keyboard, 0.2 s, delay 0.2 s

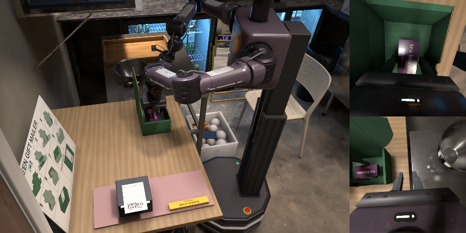R -84 829 1273, -50 85 -13, -24 1 97, 24. L -80 919 1082, -5 98 20, 97 0 24, 62. Base. Camera 955, 2 65 76, 100 -3 0

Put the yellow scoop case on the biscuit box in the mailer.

L> s1
